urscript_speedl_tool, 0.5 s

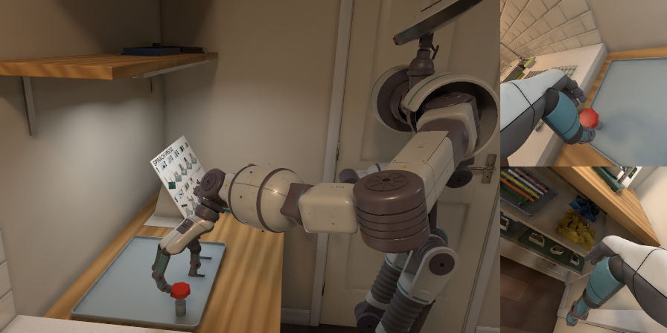R 359 802 1594, 10 99 5, -97 9 23, 119, tips 21 -14 152, 30 130 154, 6 130 155. L -165 580 838, 0 100 0, 74 0 67, 63, tips 22 -16 153, 30 -100 154, 6 -100 154. Base. Camera 1555, 1 31 95, 100 -3 0

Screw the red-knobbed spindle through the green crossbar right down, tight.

speedl(in_tool([0.000, 0.000, 0.000, 0.00, 0.00, 0.00]), a=5) # right
rq_move(0) # right
set_thumb([0.000, 0.000, 0.000]) # right
set_index([0.000, 0.000, 0.000]) # right
set_middle([0.000, 0.000, 0.000]) # right
speedl(in_tool([0.001, -0.001, 0.057, 0.00, 0.00, 0.00]), a=5) # left
rq_move(120) # left
set_thumb([0.000, 0.000, 0.000]) # left
set_index([0.000, 0.000, 0.000]) # left
set_middle([0.000, 0.000, 0.000]) # left
set_base([0.000, 0.000, 0.000])
